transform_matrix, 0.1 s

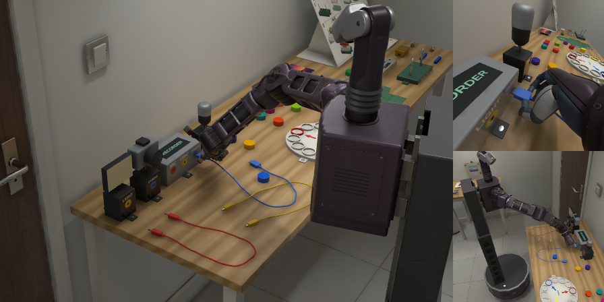R 531 -480 39, 47 -13 -88, -26 -97 0, 4, tips 16 25 91, 15 54 92, 5 29 63, -8 35 48, -17 32 45. Base. Camera -42 1155 1128, 25 -82 -52, -95 -30 2
matrix: 0.847 -0.256 0.466 0.531 -0.223 -0.967 -0.125 -0.480 0.483 0.002 -0.876 0.039; gripper: 0.004; thumb: 0.016 0.025 0.091; index: 0.015 0.054 0.092; middle: 0.005 0.029 0.063; ring: -0.008 0.035 0.048; little: -0.017 0.032 0.045
base: 0.000 0.000 0.000

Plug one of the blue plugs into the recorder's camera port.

matrix: 0.845 -0.265 0.465 0.535 -0.231 -0.964 -0.129 -0.480 0.482 0.001 -0.876 0.039; gripper: 0.000; thumb: 0.018 0.052 0.072; index: 0.022 0.025 0.067; ring: -0.008 0.035 0.047; little: -0.016 0.032 0.046
